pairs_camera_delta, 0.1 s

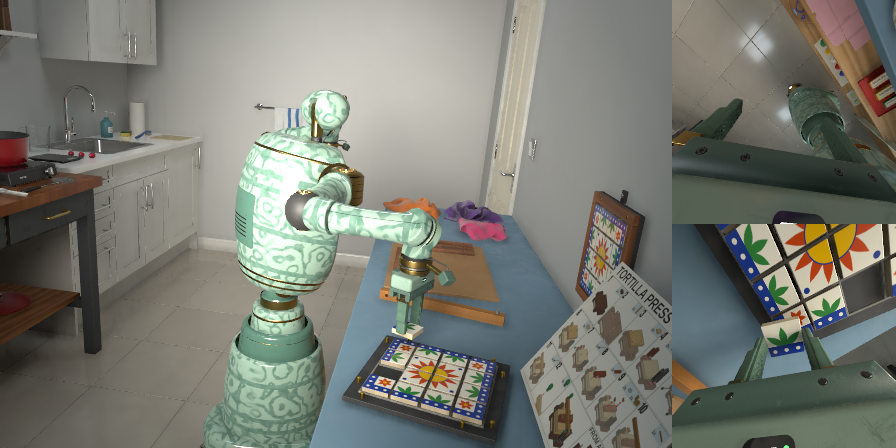R 155 213 1150, -7 96 27, -60 18 -78, 49. L -33 -175 2158, -7 96 26, 44 27 -86, 110. Base. Camera 569, 7 -96 -26

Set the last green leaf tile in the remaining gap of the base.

R: position x=-21 y=+15 z=-46 rotation rx=-0.2 ry=-4.4 rz=-1.0 grip=-10 | L: position x=+0 y=+0 z=+0 | base forward=+0 left=+0 turn_left=+0.0
